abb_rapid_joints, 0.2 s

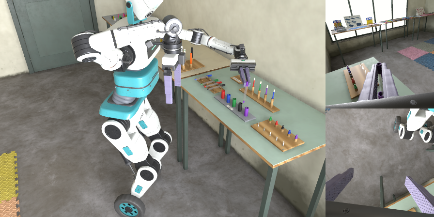R joints -1 121 23 111 126 -96 30, 338 -370 328, 0 0 -100, 0 100 0, 128. L joints 66 36 -72 69 -37 48 -79, 613 33 182, 22 -94 -26, -97 -23 4, 11. Torso joints 334. Base. Camera 592 -1340 890, -25 80 -54, 96 27 -4
T_ROB_R: MoveAbsJ [-1.3,120.5,22.8,111.3,126.2,-96.1,29.9], vmax, fine, tool0;
T_ROB_R: g_MoveTo 128.0;
T_ROB_L: MoveAbsJ [65.6,36.5,-71.5,69.2,-36.6,47.5,-78.6], vmax, fine, tool0;
T_ROB_L: g_MoveTo 10.7;
Set_torso [334.2];
Set_base [0.0,0.0,0.0];

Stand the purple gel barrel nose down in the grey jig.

T_ROB_R: MoveAbsJ [-1.2,120.6,22.8,111.3,126.2,-96.1,30.0], vmax, fine, tool0;
T_ROB_L: MoveAbsJ [65.6,30.9,-70.1,62.9,-36.5,49.4,-82.7], vmax, fine, tool0;
T_ROB_L: g_MoveTo 8.1;
